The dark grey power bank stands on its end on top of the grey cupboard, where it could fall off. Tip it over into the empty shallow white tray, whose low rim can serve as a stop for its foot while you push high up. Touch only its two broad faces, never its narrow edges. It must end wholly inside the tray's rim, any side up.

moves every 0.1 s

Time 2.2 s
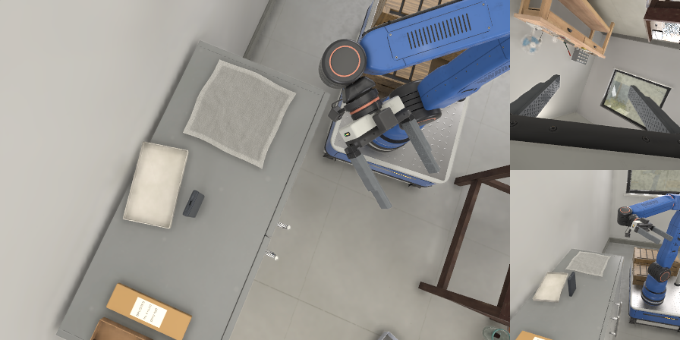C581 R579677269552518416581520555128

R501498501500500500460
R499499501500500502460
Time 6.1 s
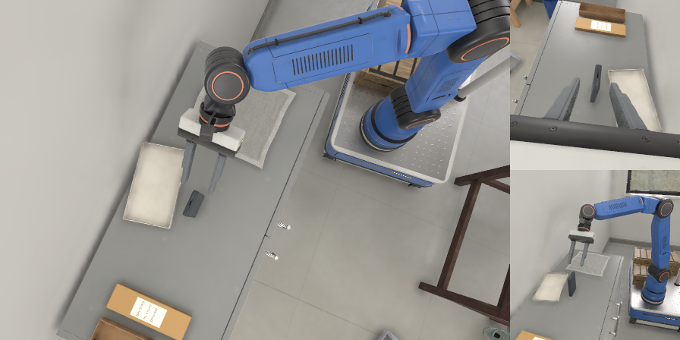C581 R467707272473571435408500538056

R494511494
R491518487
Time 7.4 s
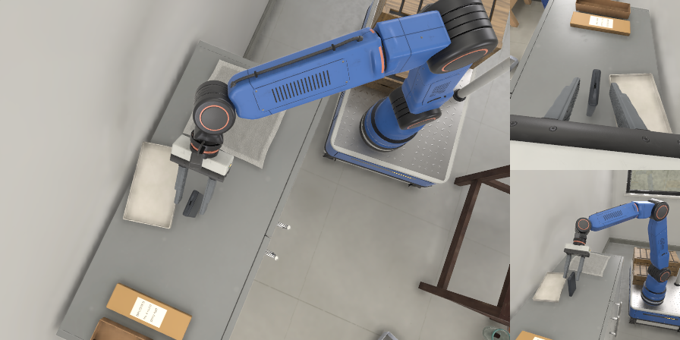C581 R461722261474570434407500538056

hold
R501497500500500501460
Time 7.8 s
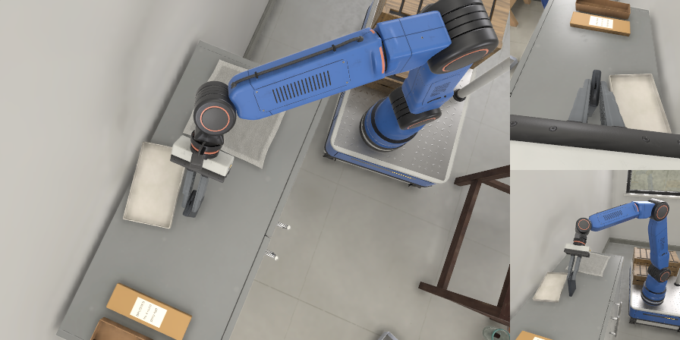C581 R461722261473570434407500538016

R501498501
hold
hold
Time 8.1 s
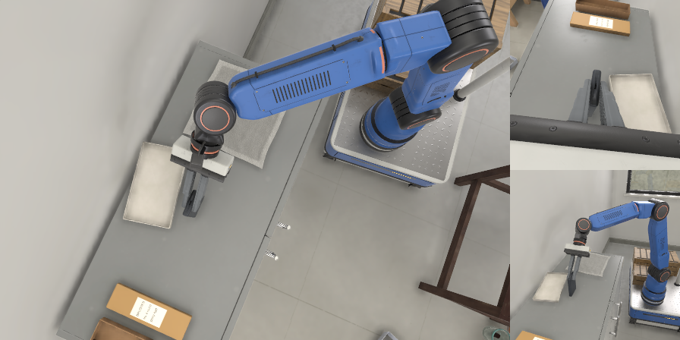C581 R461722261473570434407500538016

R502498506500504500500
R503498511500510500500
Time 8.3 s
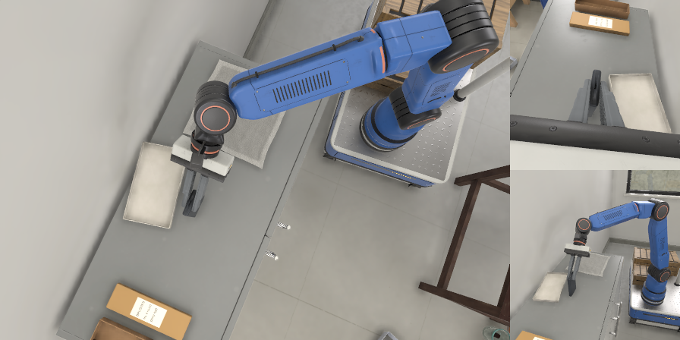C581 R461722262472570435408500540016

R503498515500515500500
R504498517500518500500
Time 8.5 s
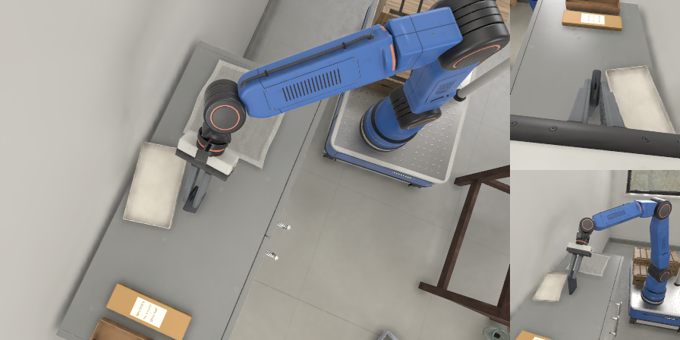C581 R462722265465570438413500549016

R504498519500519500500
R504498520500520500500
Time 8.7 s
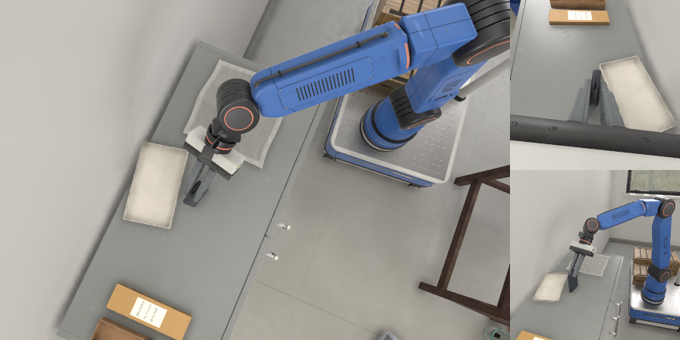C581 R462722269457570444421500561016

R504498521500520500500
R505498521500520500500
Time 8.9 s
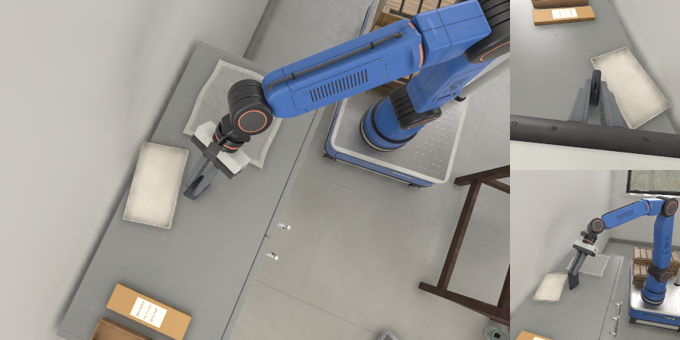C581 R463722273449570451431500572016

R505498522500520500500
R505498522500520500500
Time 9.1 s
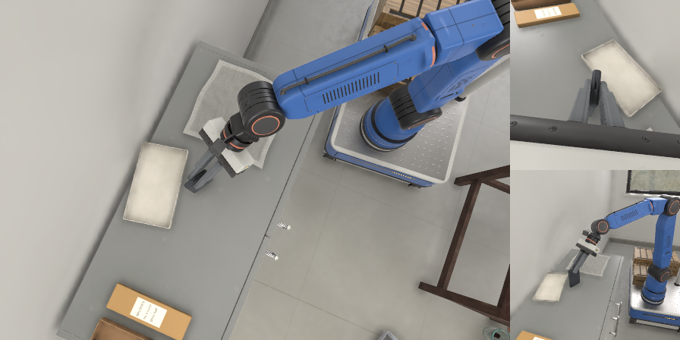C581 R463722278442570459442500582016

R505498521500519500500
R505498521500519500500
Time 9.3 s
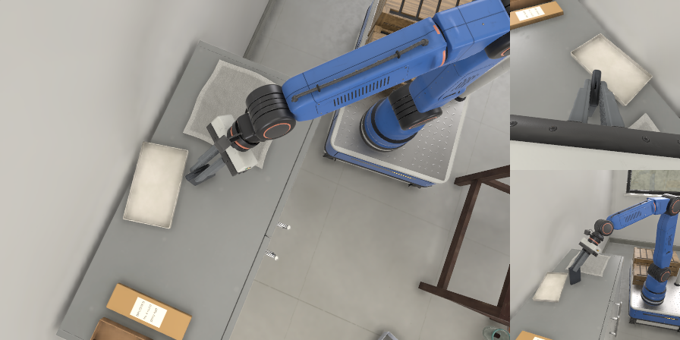C581 R464722282437570468454500589016

R505499520500520500500
R506499519500520499500
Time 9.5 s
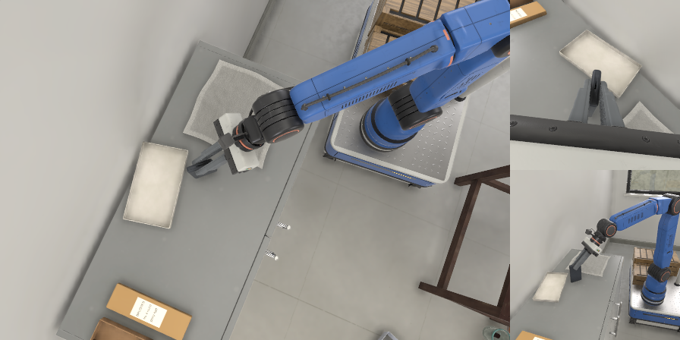C581 R465722286433570477467500595016

R505499519500520499500
R504499518500520500500
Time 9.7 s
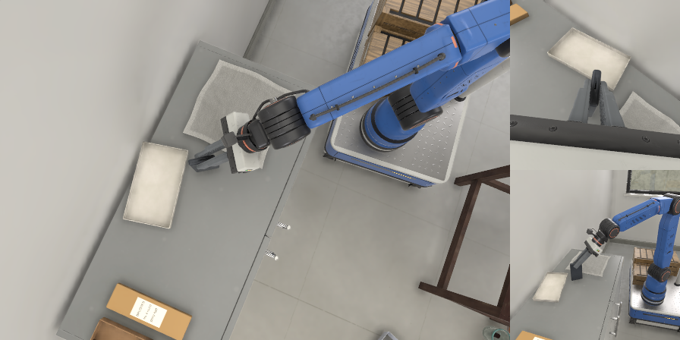C581 R466722290430570487481500598016

R503499517500520500500
R502499517500520499500
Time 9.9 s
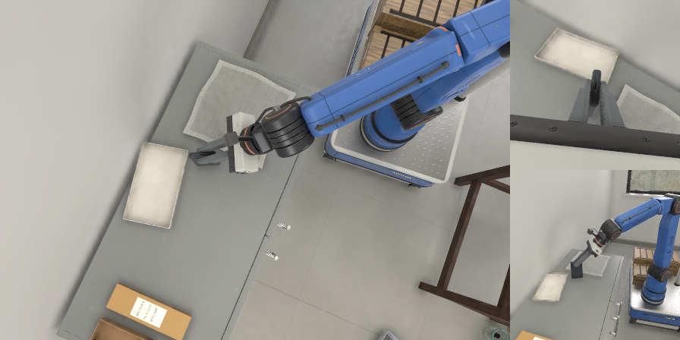C581 R466721294429570497496500600016

R500499517500520499500
R498499517500520500500
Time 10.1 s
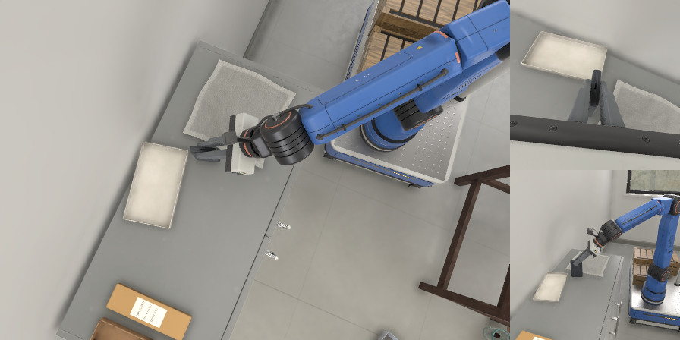C581 R466721297429570507510500599016

R491499518500520500500
R483499519500518500500
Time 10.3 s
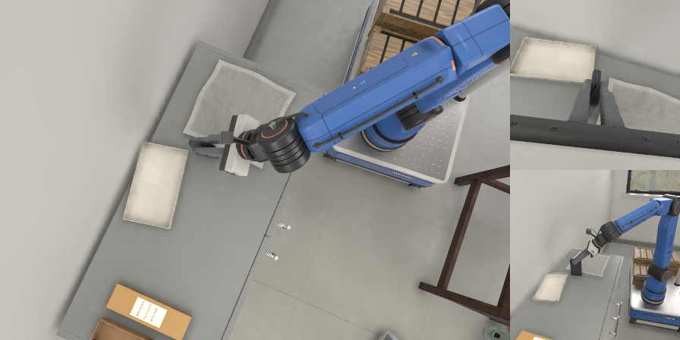C581 R464721301431570517524500597016

R473499519
R466499517500502500500
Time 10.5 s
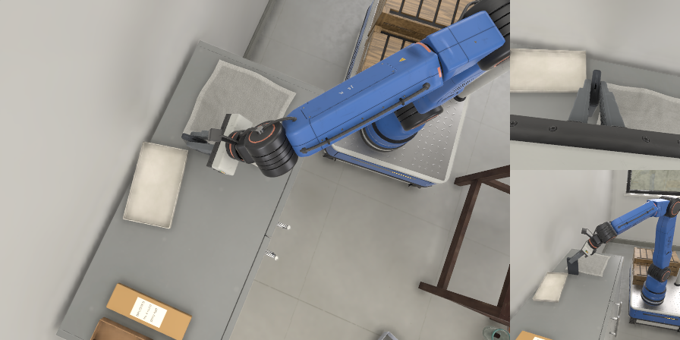C581 R459721305433570523533500595016

R462499513500496500500
R463499508500492500500
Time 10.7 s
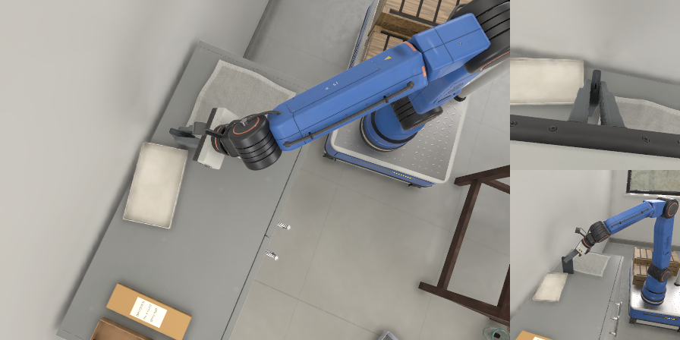C581 R451721307432570522531500595016

R468499504500490500500
R474499501500492500500
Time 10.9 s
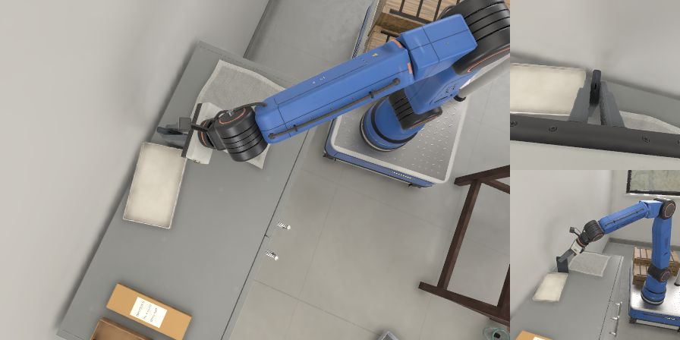C581 R443721308431570517524500597016

R483498496501495499500
R490498492503497499500
